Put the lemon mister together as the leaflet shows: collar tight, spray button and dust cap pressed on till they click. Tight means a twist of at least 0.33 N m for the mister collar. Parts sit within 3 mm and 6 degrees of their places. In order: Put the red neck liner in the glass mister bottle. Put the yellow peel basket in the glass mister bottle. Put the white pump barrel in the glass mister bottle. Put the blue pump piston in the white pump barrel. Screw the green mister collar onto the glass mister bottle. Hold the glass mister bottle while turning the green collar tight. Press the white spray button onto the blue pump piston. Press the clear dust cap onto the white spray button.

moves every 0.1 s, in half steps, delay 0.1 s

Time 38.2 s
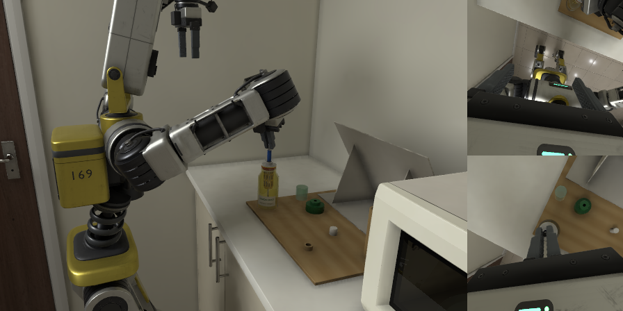C517 R531579521524590536583500445007e523525429 L469510520500600500542500409110e414491552

R500526500
R500530500
R499532498
R500528500
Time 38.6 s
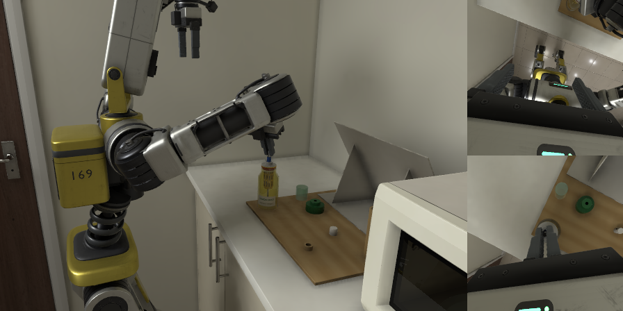C517 R531585521524590536583500445007e524528430 L469510520500600500542500409110e414491552

R500520500
hold
hold
R500502500500500500540
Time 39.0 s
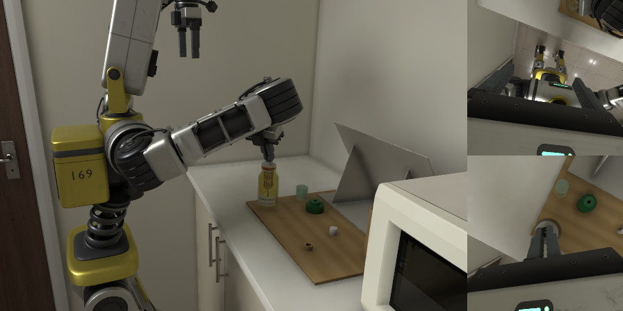C517 R531588521524590537583500445007e524529430 L469510520500600500542500409110e414491552

R500502500500500500540
R500500500500500500540
R500498500500500500523
hold
